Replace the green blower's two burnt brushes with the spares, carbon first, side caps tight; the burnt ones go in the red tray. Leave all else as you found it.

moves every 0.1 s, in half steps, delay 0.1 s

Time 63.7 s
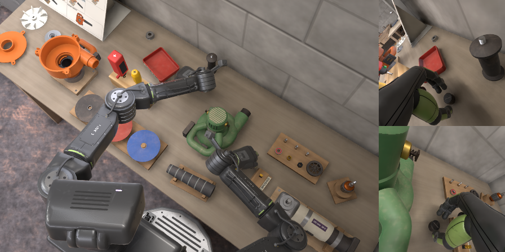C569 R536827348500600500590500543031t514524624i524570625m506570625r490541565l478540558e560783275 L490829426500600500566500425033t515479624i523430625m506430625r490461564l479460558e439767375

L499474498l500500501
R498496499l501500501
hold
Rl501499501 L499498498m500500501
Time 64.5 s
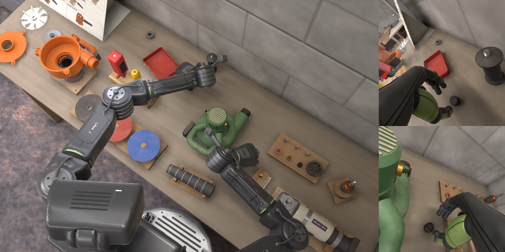C569 R536822348500600500590500543031t514524624i524570625m506570625r490541566l479539559e561781276 L490824426500600500566500425038t515483626i523422627m506439619r490460566l478461560e437763377

Lt500525497i494478496m501512464
Li495489497
Lm500501491
Lm500500495
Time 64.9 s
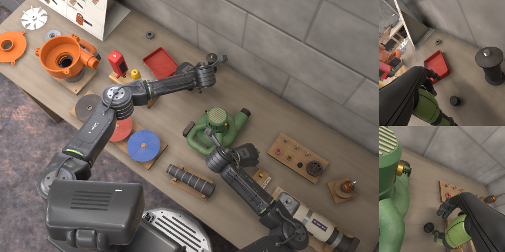C569 R536822348500600500590500543031t514524624i524570625m506570625r490541566l479539560e561781276 L490824426500600500566500425071t515511623i516395624m506457579r490460566l478461560e437763377

hold
Ri500501500
Rt500495501i499507502m499494497
Rt500483502i496520502m499480483
Rt500471500i494528500m499475465
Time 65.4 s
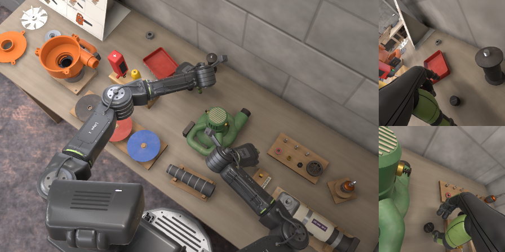C569 R536822348500600500590500543032t514523624i524571626m506569625r490541566l479539560e561781276 L490824426500600500566500425072t515512623i515395624m506457575r490460566l478461560e437763376

Rt501470498i494528497m500481456
Rt501479497m501492470
Ri497508498
Ri498502499m500500495
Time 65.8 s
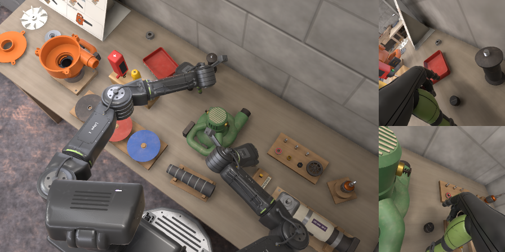C569 R536822348500600500590500543067t515491624i517604625m506543580r490541566l479539560e561781276 L490824426500600500566500425072t515512623i515395624m506457575r490460566l478461560e437763376

Rm500501496
hold
hold
hold
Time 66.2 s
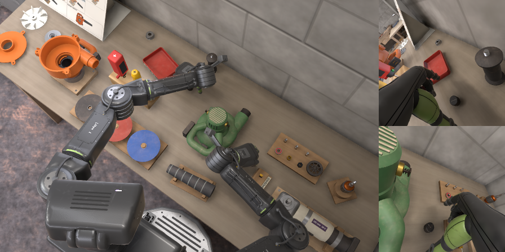C569 R536822348500600500590500543072t515488623i515606624m506544575r490541566l479539560e561781276 L490824426500600500566500425072t515512623i515395624m506457575r490460566l478461560e437763376

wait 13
R502486507507514525500t500505501i500490502e507496492 L498482480483498480500t500490502i500510502
R506474514514530550500t500511501i500482502 L497464461467496463500t500484502i500517502
R505468518516536559500t500514501 L495456455459494456500t500485501i500516501e427490526
R503470518514534558500t500513500i500488500 L497460453457494456500t500490500i500511500e434498518
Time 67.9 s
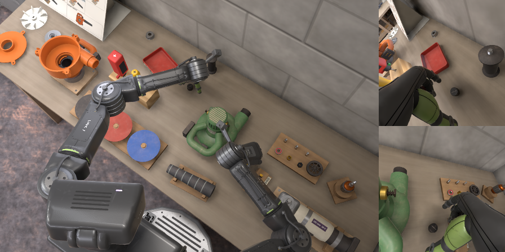C569 R535819350477597508593519531058t515496624i515592626m506544575r490541566l479539560e562781274 L491819420517597485566478428054t515501625i515407626m506457575r490460566l478461560e430763379

R505472518513536560500t500512500i500489500 L499460454458494454500t500492499i500510499
R505474518513536562500t500513500i500489500 L499462454458494454500t500489500i500512500
R503474518511534562500t500513500i500489500 L499462454457494456500t500489500i500512500
R501474517509534561500t500511500i500488500 L499466454457494456500t500489500i500512500
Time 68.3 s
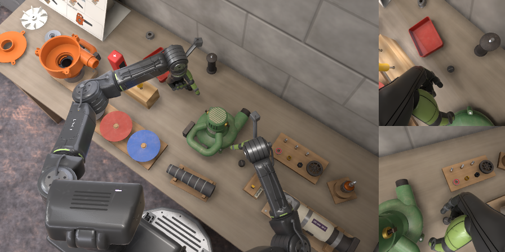C569 R535813355441576526580558511035t515511624i515579626m506544575r490541566l479539560e562784269 L492810410548578460554437444035t515489625i515421625m506457575r490460566l478461560e415765382

R499476516506532562500t500509500i500488500 L501468454457496456500t500491500i500511500
R499478516506530562500t500509500i500494500 L501468454457496456500t500491500i500505500
R497478518508528563500t500509500i500495500 L502468452457496456500t501491500i500505500
R495478517508528565500t500509498i501488497m500500499r500500499l500500499 L502470452457496456500t501491498i501511497m500500499r500500499l501500499
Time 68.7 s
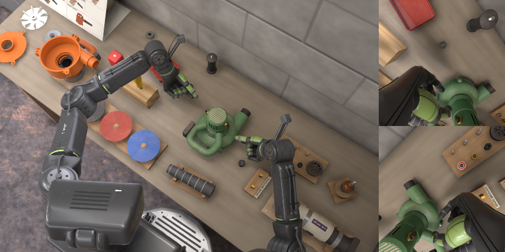C569 R534806360421542545546589499018t515523625i516567626m506544574r490541566l479539559e560789266 L494802399570542443530410470018t515477625i515432625m506457575r490460566l478461560e404771380

R495478517510526566500t500503500i500498500m500499500r500499500l500500501 L504472453456496458500t500497500i500503500r500500501l501500500e465540479
R495480515509522559500t501509498i501490497m500500499r500500499l500500499 L503476455460496461500t501489497i502510497m500500499r500500499l500500499
R495486509506514537500t501518495i502484494m500500497r500500497l500500498 L502484471476498474500t502479493i503518493m500500497r500500497l500500497
Rt500499501i499504501m500501500r501500500l501500500 L501492490t500497500i500502500m500500501r499500500l500501500
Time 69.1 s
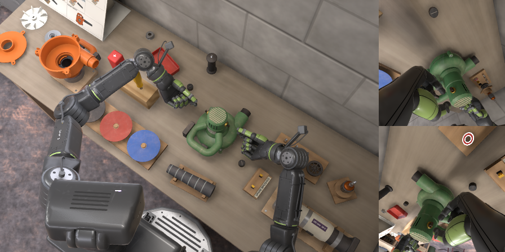C569 R533801364420502560502600499005t516532623i516559624m506543574r490540566l479539559e554796263 L495796390579502439502400499004t516468623i517441624m506457574r490460565l479461559e396780375

Rt499493502m500500501r500500501l500500501 L499496498499500498500t499508502i498490503r500500501l500500501
hold
Ll500500501
Lt500503501
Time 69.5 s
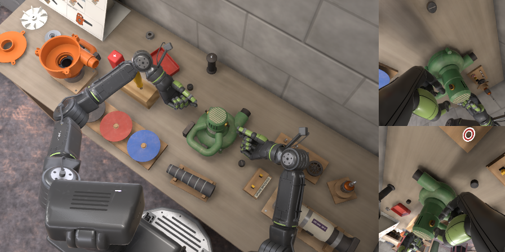C569 R533800365421500561500600499010t515529624i515564626m506544574r490540566l478539559e554797263 L495795390579500439499400500009t515470624i515437625m506457575r490460566l479461559e395782375

hold
L501498496
hold
R499496498
hold
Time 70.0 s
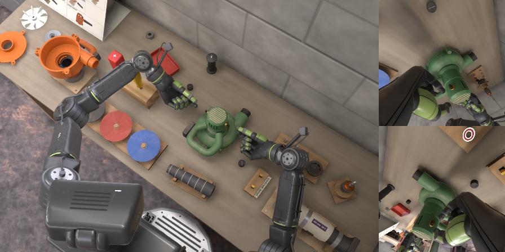C569 R533800365421501561500600499011t515528624i515565626m506544574r490540566l478539560e554797263 L495795390579500439500400500011t515472625i515436625m506457575r490460566l478461560e395782375

hold
hold
R486510506502500501500 L514524496
R473520515 L526546495
R471518519 L531544493
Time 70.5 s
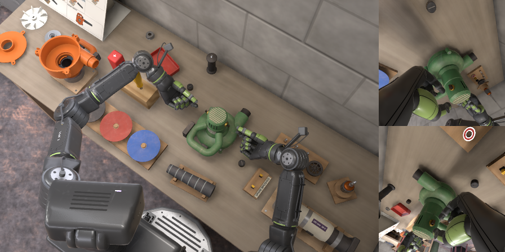C569 R532801365421500561500600500011t515528624i515565626m506544574r490540566l478539560e553798263 L496797389579500439500400500011t515472625i515436625m506457575r490460566l478461560e396783374

R476506518 L526526489
R479500515 L524514484
R483498509 L520504481
R488496505 L512496487
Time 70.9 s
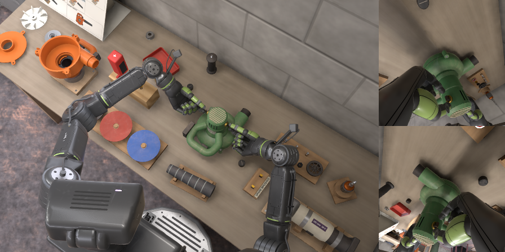C569 R527804369421500561500600500011t515528624i515565626m506544574r490540566l478539560e550799266 L502804388579500439499400500011t515472625i515436625m506457575r490460566l478461560e401786373

hold
hold
hold
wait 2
R501498498
